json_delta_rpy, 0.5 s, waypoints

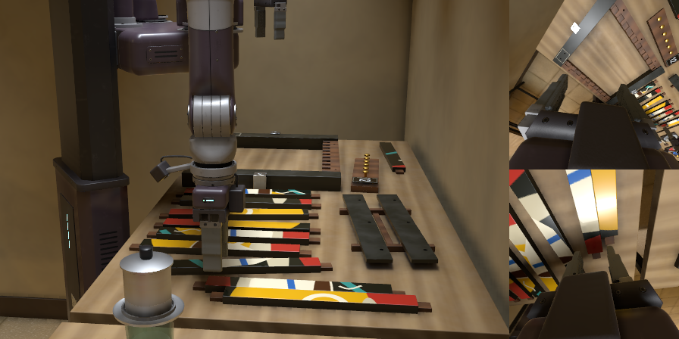R -88 -516 56, 1 0 -100, -57 -82 0, 47. L 420 206 342, 0 0 -100, 0 -100 0, 94. Base. Camera -483 -1375 456, 46 85 -26, 88 -48 0

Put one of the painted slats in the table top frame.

{"right": {"position": {"x": 0.6, "y": 0.0, "z": -13.0}, "rotation": {"roll": -0.3, "pitch": 0.3, "yaw": 0.0}, "grip": 0.45}, "left": {"position": {"x": -0.1, "y": 0.1, "z": 0.0}, "rotation": {"roll": -0.1, "pitch": 0.0, "yaw": 0.0}}}
